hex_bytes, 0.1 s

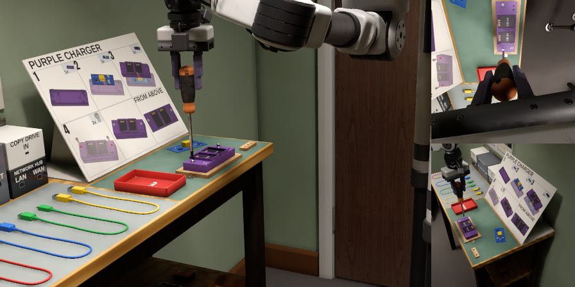R -74 314 1509, 0 100 0, 96 0 -28, 33. Camera 518, -1 29 96, 100 5 0

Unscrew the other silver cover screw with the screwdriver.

8028077FF8017F7AD5C85
